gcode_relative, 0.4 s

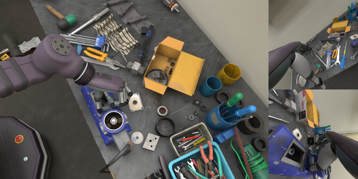R 702 -210 104, -8 -57 -82, 98 -19 4, 12, tips 14 20 122, 16 60 123, 7 35 80, -9 32 70, -22 32 62. L 611 174 333, 0 0 -100, -100 0 0, 114, tips 15 24 137, 21 -109 141, 4 -109 140, -13 -110 136, -28 -111 118. Camera 623 -391 690, 26 33 -91, 87 -49 7

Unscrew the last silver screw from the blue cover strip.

T1 G91 G1 X-3.2 Y2.7 Z-0.1 A-0.2 B-0.3 C-26.0 S5.1
T1 M100 (thumb) 0.3 6.6 -0.5
T1 M100 (index) 1.2 -4.9 0.2
T2 G91 G1 X0.0 Y0.8 Z-0.1
